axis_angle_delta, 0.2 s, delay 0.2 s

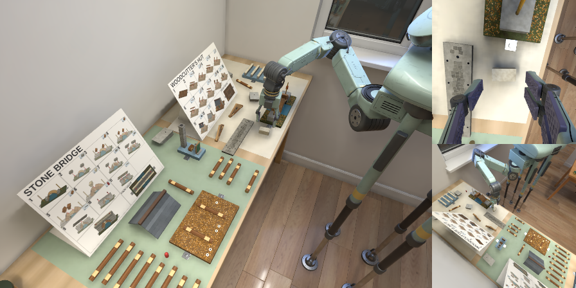R 576 161 84, 0 0 -100, -91 -40 0, 64. Base. Camera 102 983 887, 48 -50 -72, -72 -69 0

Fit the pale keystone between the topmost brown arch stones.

position: 0.0 0.0 -2.8; rotation: 0.94 0.34 0.11 0.1
base: 0.0 0.0 0.0
